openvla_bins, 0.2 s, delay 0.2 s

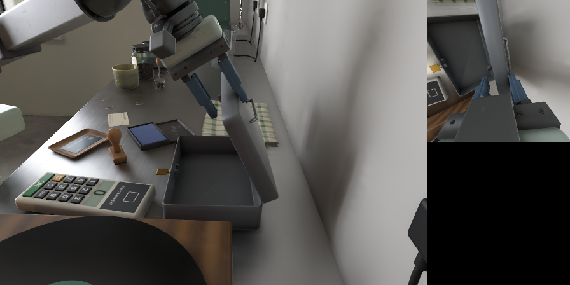R 20 -67 499, 51 76 41, 86 -44 -26, 45. Camera 380, 1 -88 -48

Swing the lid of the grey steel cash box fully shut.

107 147 138 128 136 113 122
